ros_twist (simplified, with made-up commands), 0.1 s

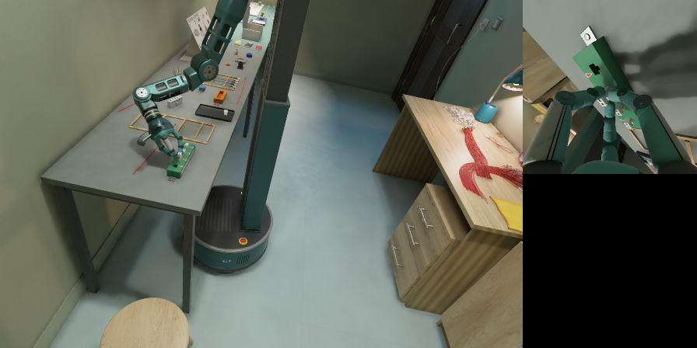R 267 268 857, -49 8 -87, 26 -94 -23, 11, tips 0 -17 152, 5 3 152, -15 9 152. Base. Camera 110 1286 1620, -15 -77 -62, -98 6 16

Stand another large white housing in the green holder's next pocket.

twist: {linear: {x: 0.001, y: -0.001, z: -0.029}, angular: {x: 0.00, y: 0.00, z: 0.00}}
gripper: {position: 0.000}
thumb: {thumb_x: 0.000, thumb_y: 0.000, thumb_z: 0.000}
index: {index_x: 0.000, index_y: 0.000, index_z: 0.000}
middle: {middle_x: 0.000, middle_y: 0.000, middle_z: 0.000}
cmd_vel: {linear: {x: 0.000, y: 0.000}, angular: {z: 0.00}}
